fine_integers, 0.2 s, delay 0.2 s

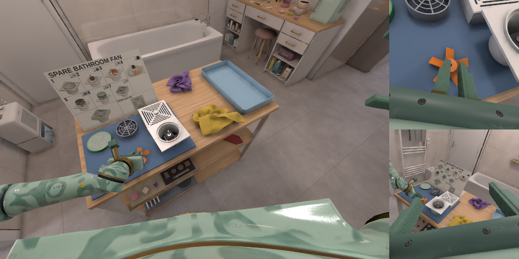R 277 -320 514, 57 81 -14, 77 -47 44, 110. L 404 208 73, 70 -2 -71, -4 -100 -1, 13. Base. Camera 109 -8 636, 57 -7 -82, -11 -99 0
27661,-31987,51403,-16425,-13922,-18169,11000,40368,20805,7251,29005,-578,11971,1311,0,0,0

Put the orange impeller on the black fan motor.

27714,-32032,51379,-16434,-13921,-18164,11000,40051,21352,6519,28948,-678,11927,1311,-1,18,-5
